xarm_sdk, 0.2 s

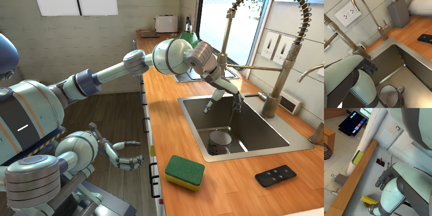R 461 172 838, 78 63 1, 63 -77 -13, 44, tips 15 18 124, 21 76 125, 4 77 125, -12 77 122. L 708 353 989, 0 0 -100, -85 -53 0, 96, tips 15 13 123, 21 -106 124, 4 -106 126, -13 -107 122. Camera 731 -194 1336, -36 75 -56, 90 44 1
right.set_servo_cartesian([460.6, 171.7, 837.9, -86.4, -82.7, -54.5])
right.set_gripper_position(389)
right.move_thumb(15.2, 17.5, 124.2)
right.move_index(20.9, 76.4, 125.4)
right.move_middle(4.1, 76.6, 125.3)
right.move_ring(-12.4, 77.3, 121.7)
left.set_servo_cartesian([707.9, 353.0, 988.8, 180.0, -0.1, -58.2])
left.set_gripper_position(850)
left.move_thumb(14.6, 12.6, 122.8)
left.move_index(21.2, -105.9, 123.9)
left.move_middle(3.9, -106.4, 125.6)
left.move_ring(-12.9, -106.6, 121.7)

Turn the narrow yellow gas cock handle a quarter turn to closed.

right.set_servo_cartesian([476.0, 182.4, 840.1, -86.4, -82.7, -54.6])
right.set_gripper_position(309)
right.move_thumb(15.2, 22.5, 124.3)
right.move_index(20.9, 71.4, 125.4)
right.move_middle(4.1, 71.6, 125.3)
right.move_ring(-12.4, 72.3, 121.7)
left.set_servo_cartesian([708.3, 353.1, 988.8, 180.0, -0.2, -58.2])
left.move_thumb(14.7, 12.6, 122.9)
left.move_index(21.0, -105.5, 124.5)
left.move_middle(3.9, -105.9, 125.5)
left.move_ring(-12.8, -106.8, 121.7)
